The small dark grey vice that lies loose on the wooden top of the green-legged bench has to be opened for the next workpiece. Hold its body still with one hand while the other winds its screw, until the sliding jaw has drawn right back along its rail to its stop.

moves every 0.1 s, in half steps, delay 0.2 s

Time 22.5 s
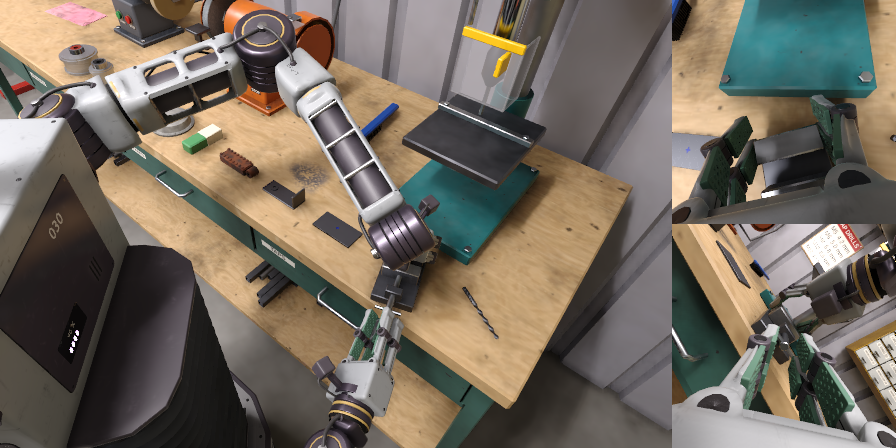C548 R521664345537500593575442470024e435667214 L536661387525577559593499463070e468588434

R498498501539500601500
R498498501538500604500
R498496501539500605500
R498496501539500605500
R497498499539502605500
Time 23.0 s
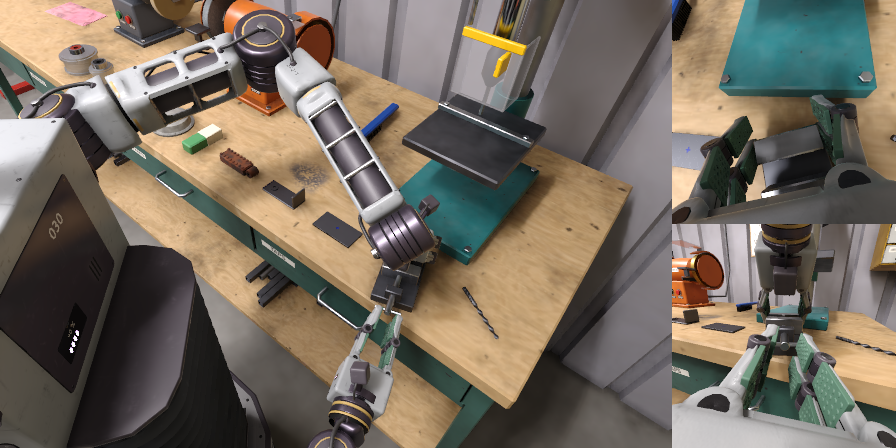C548 R521664345537500593587535466024e441660210 L536661387524577559593499463070e468588434

R499496498539502605500
R498498501541500604500
R498498501541500604500
R498498501539500605500
R498498501538500604500
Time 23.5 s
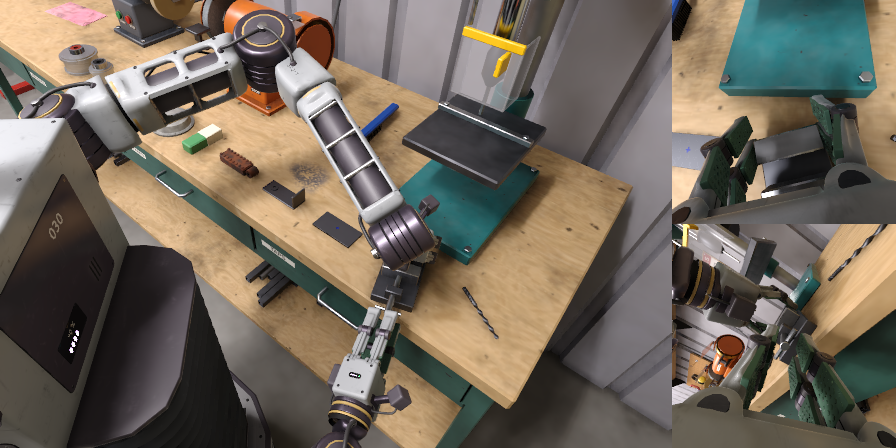C548 R521664345537500593515599494024e444655208 L536661387524577559593499463070e468588434

R498498501538500604500
R497496499539500605500
R497496499539500605500
R498498501539500605500
R498498501539502605500
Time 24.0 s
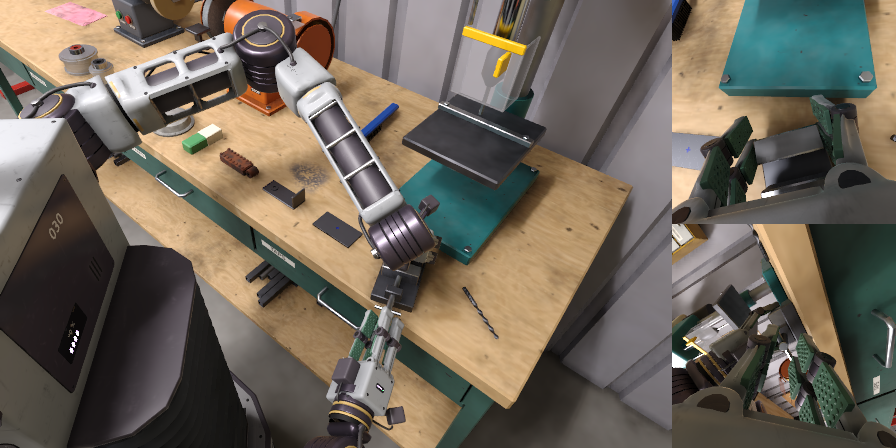C548 R521664345537500593428564528024e448650206 L536661387524577559593499463070e468588434

R498496501539502605500
R498496501541500604500
R498498501541500604500
R498498501538500604500
R497496502538500604500
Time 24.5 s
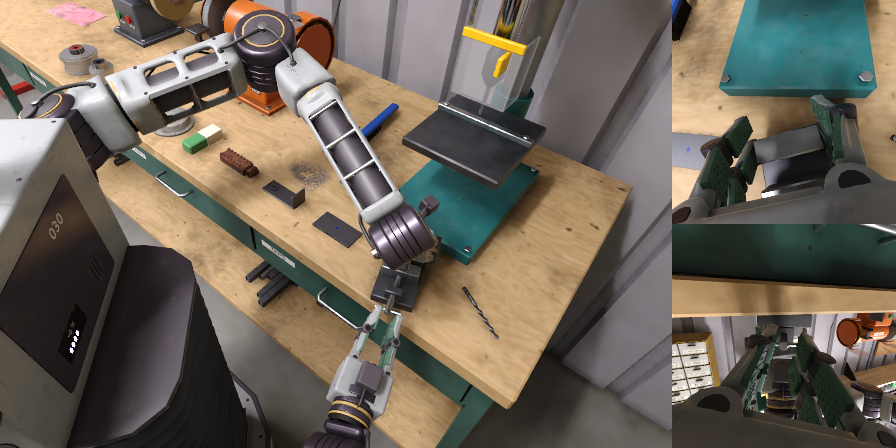C548 R521664345537500593413465534024e451645206 L536661387524577559593499463070e468588434

R497496499539500601500
R497498499537500599500e524464501
R502498508529500578500
R508496528515500540500
R509498537502500511483
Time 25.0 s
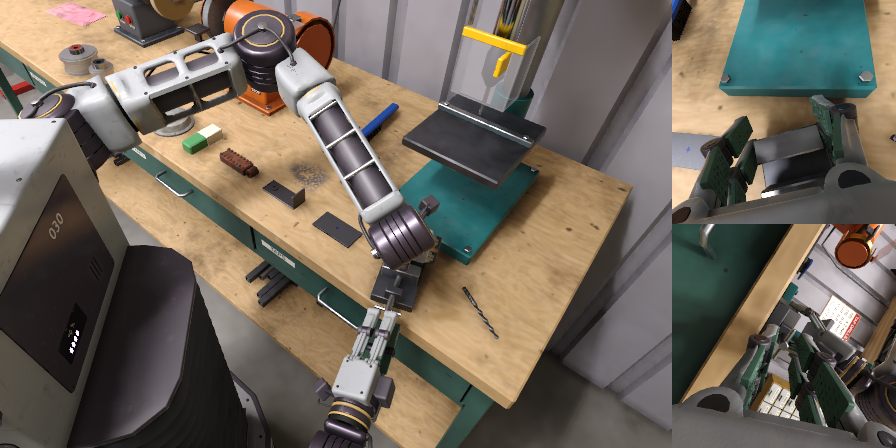C548 R520664345537500593482402507024e455638205 L536661387524577559593499463070e468588434

R507496526
R502498511493500481500
R498498501478500441500
R498498501466500411497
R498498501462500396500
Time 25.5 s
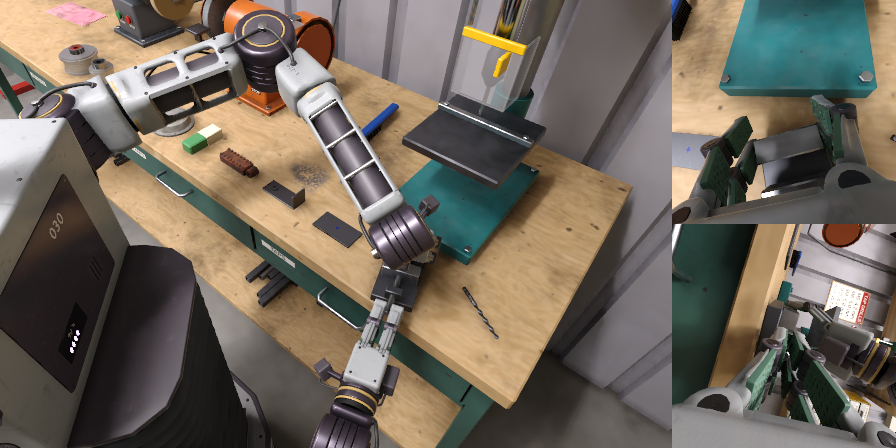C548 R523664351537500593496400502006e459640209 L536661387524577559593499463070e468588434

R498498501461500395500
R498498501461500395500
R498498501461500395500
R498498501459500396500
R497498502459500396500
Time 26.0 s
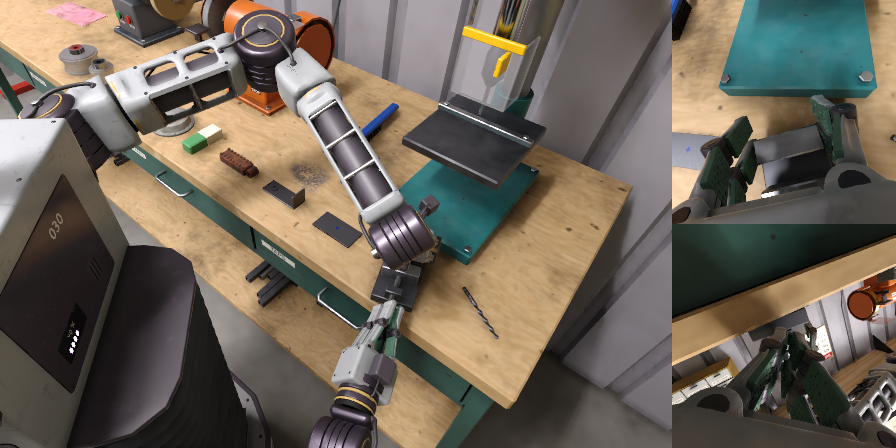C548 R523664351537500593421448531006e454647210 L536661387524577559593499463070e468588434

R497498502461500395500
R498498501461500395500
R498498501459500396500
R498498501459500396500
R498498501459500396500
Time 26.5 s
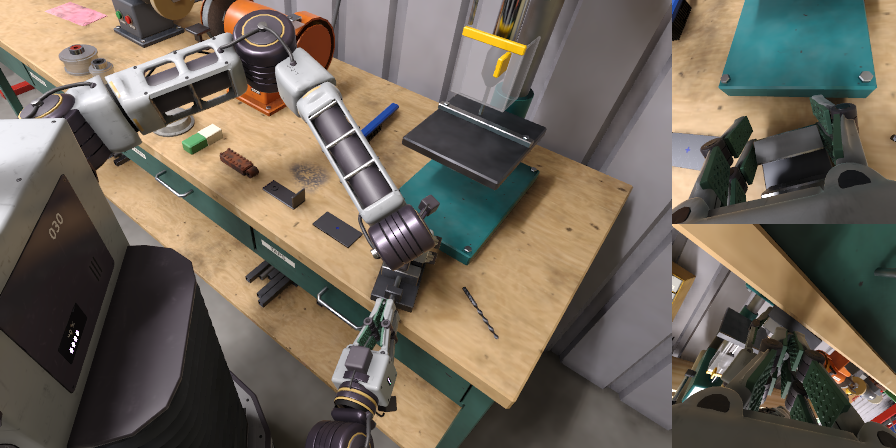C548 R523664350537499593418548532006e451651210 L536661387524577559593499463070e468588434

R498498501459500396500
R498498501459500396500
R498498501459500396500
R498498501461500395500
R498498501461500395500
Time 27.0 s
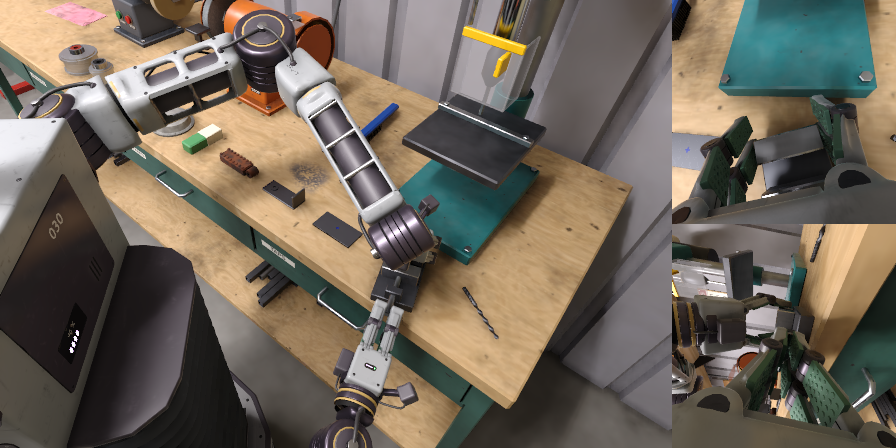C548 R523664350536500593498600501006e448655211 L536661387525577559593499462070e468588434

R498498501459500396500
R498496501459500396500
R498496501461500395500
R498496501461500395500e487522513
R498496501460500393500
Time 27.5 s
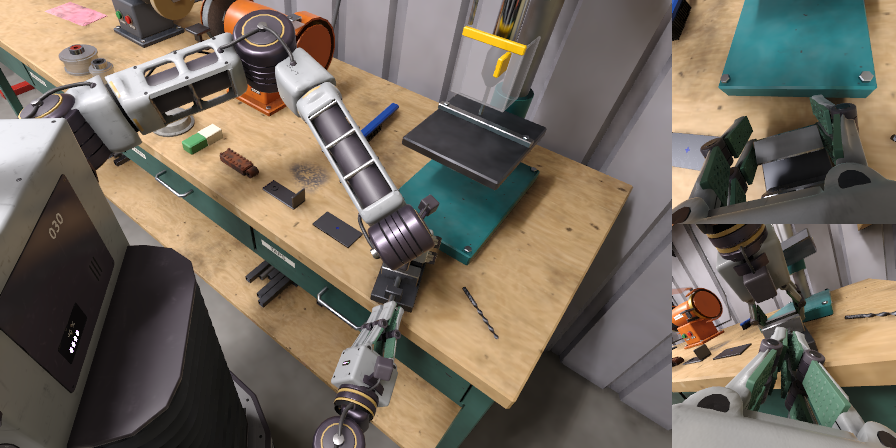C548 R523664350536500593579552469006e445660213 L536661387525577559593499463070e468588434

R498496501460500398500
R499496503464500403500
R499496503464500407500e474538530
R498496504466500411500e459552544
R498496504468500414500e448562560
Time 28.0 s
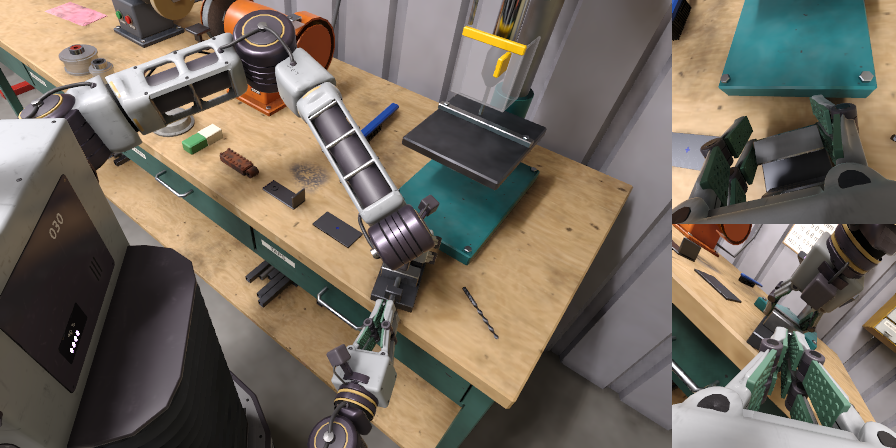C548 R523664350537500593583455467006e439667217 L536661387525577559593499463070e468588434

R499496503470500420500e457552557
R499496503473500425500
R499496503477500436500e485520528
R499496503481500450500
R499496503488500470518
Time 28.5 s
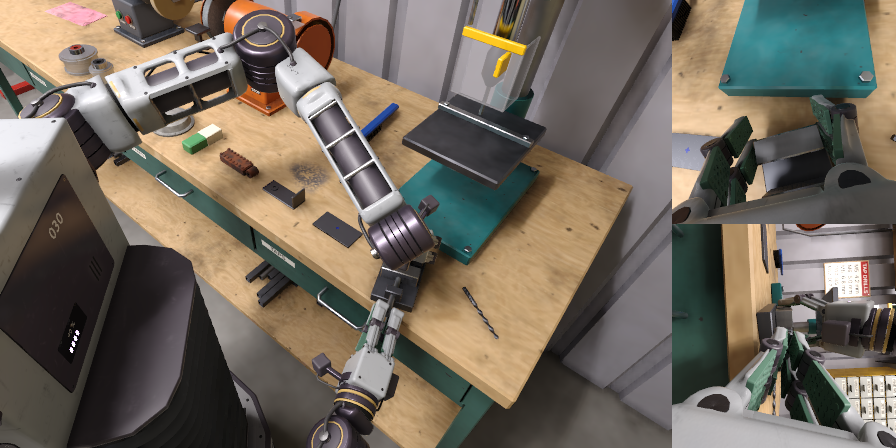C548 R522664349536500593525404490006e428679228 L536661387525577559593499462070e468588434

R499496503494500487500
hold
hold
hold
hold
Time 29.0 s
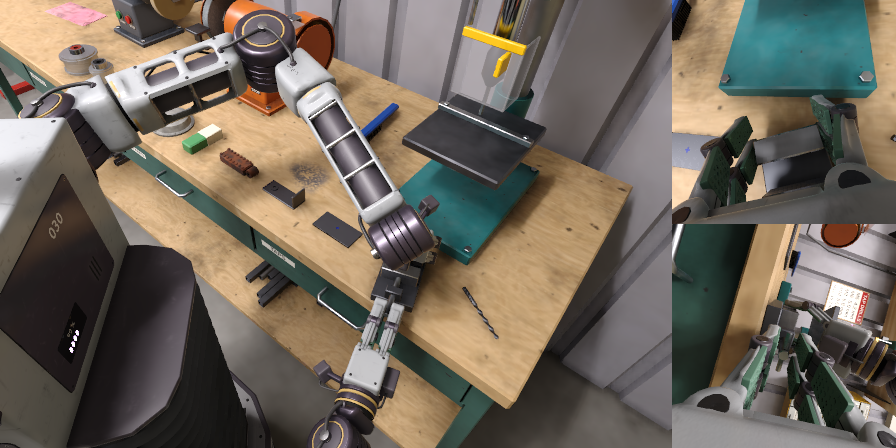C548 R523664350536500593500400500024e427681230 L536661387525577559593499463070e468588434

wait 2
R489496479
R483496461503500505500
R486498469514500534500e503472451
R494498490526500566500e540448440
R501498497530500583500e545450451
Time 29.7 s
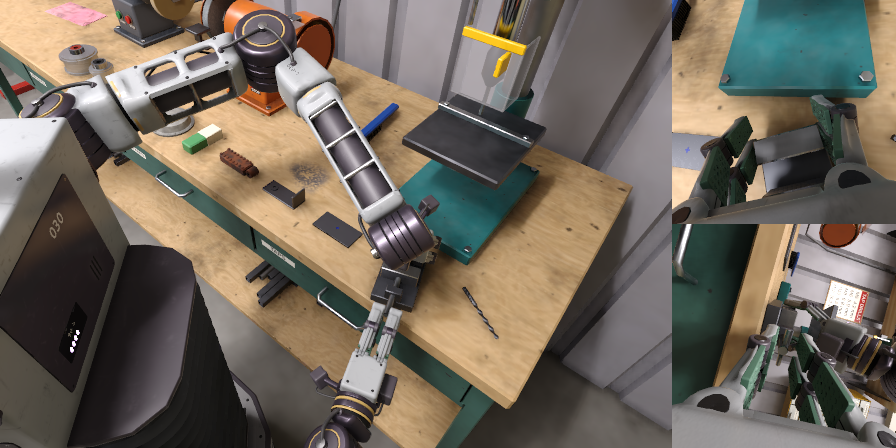C548 R521664346537500593502400500024e424680227 L536661387525577559593499462070e468588434

R499500498531500584500
R497498499531500584500
R498496501533500588500
R500496500534500589500
R498498501534500594500
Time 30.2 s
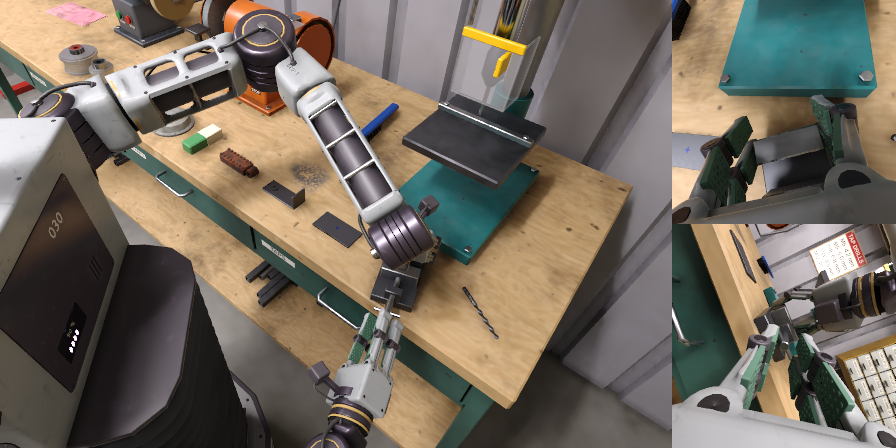C548 R520664344536500593565428475024e432670216 L536661387525577559593499462070e468587434

R497498499536500597500
R496496500539500601500
R497498502538500604500
R498496501538500604500
R499498498539500605500
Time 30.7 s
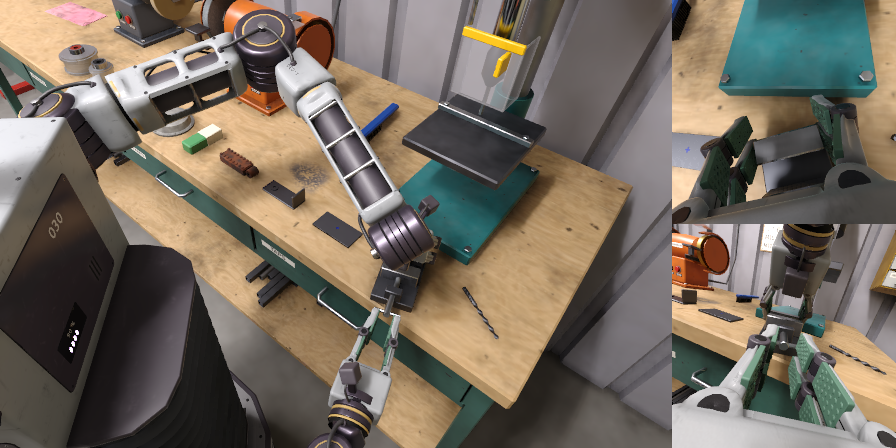C548 R520664344536500593592515464024e437663211 L536661387524577559593499462070e468587434

R497498499539500605500
R498498501539502605500
R498496501539502605500
R498496501539500605500
R497496499541500604500
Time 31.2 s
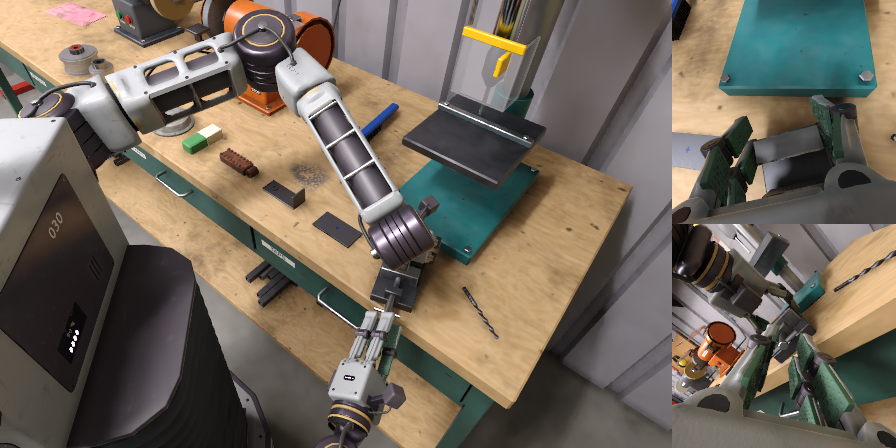C548 R520664344537500593534593487024e442656208 L536661387524577559593499462070e468587434

R497498499541500604500
R498498501538500604500
R498498501538500604500
R498496501539500605500
R497496499539500605500
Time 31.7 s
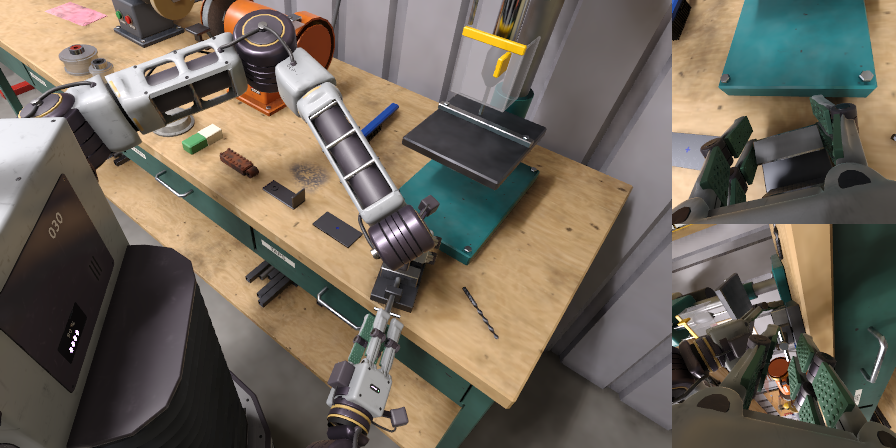C548 R520664344537500593442578523024e446651206 L536661387524577559593499462070e468587434

R498496501539500605500
R498498501539500605500
R498498501539502605500
R497498499538502604500
R497496499541500604500e525468499
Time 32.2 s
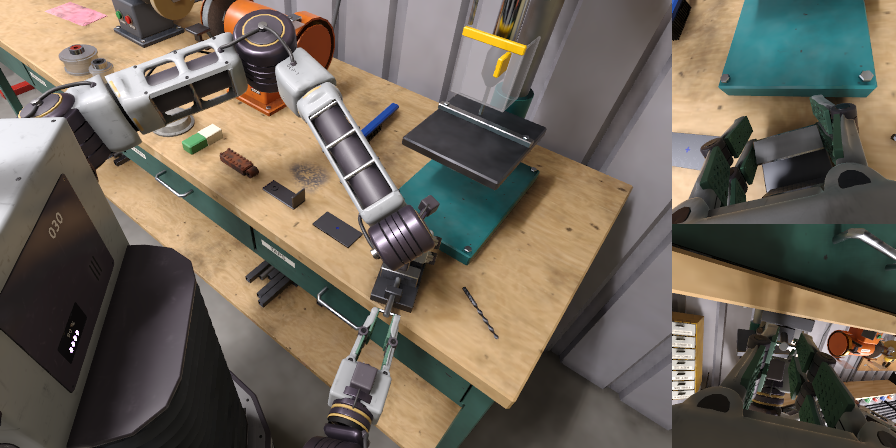C548 R520664344536500593408485536024e449646205 L536661387524577559593499462070e468587434

R498496501541500604500
R498498501537500602500
R497496502536500597500
R501496509529500578500
R508498528515500540500
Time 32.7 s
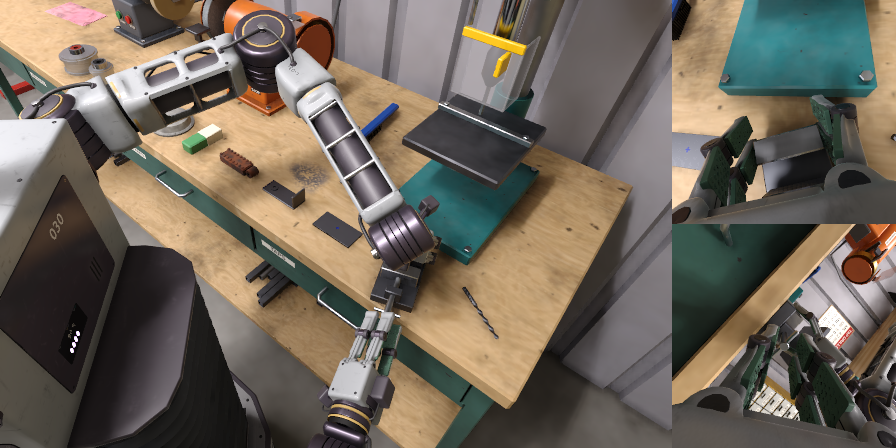C548 R520664344537500593465407514024e454639204 L536661387524577559593499462070e468588434

R510498536505500511483
R506498525
R501498509492500479500
R497496502478500441500
R498498501466500411497
